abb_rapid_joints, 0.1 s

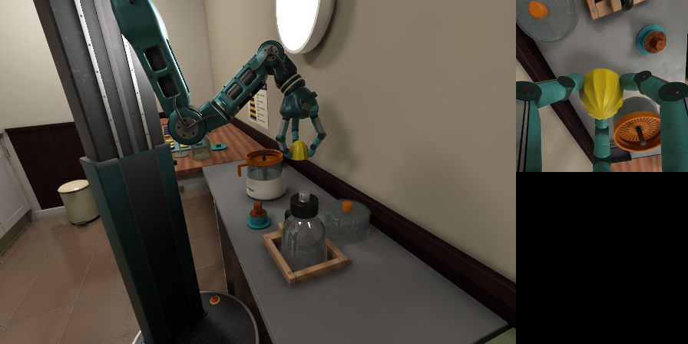R joints -48 6 124 -24 -96 -151, 348 232 202, 1 0 -100, -99 -16 -1, 47, tips 0 -32 152, 27 15 152, -28 16 152. Torso joints 842. Base. Camera 657 -336 413, -58 72 -38, 80 60 -6
MoveAbsJ [-48.4,6.4,123.6,-24.5,-96.2,-150.8], vmax, fine, tool0;
g_MoveTo 46.6;
Set_thumb [0.0,-31.8,151.6];
Set_index [26.8,15.5,151.6];
Set_middle [-27.7,16.0,151.6];
Set_torso [841.6];
Set_base [0.0,0.0,0.0];

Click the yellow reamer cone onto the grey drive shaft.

MoveAbsJ [-57.8,3.9,126.8,-27.9,-99.4,-146.4], vmax, fine, tool0;
g_MoveTo 31.5;
Set_thumb [0.0,-18.2,146.7];
Set_index [8.8,5.5,143.7];
Set_middle [-9.7,5.0,144.4];
Set_base [0.3,0.0,0.0];
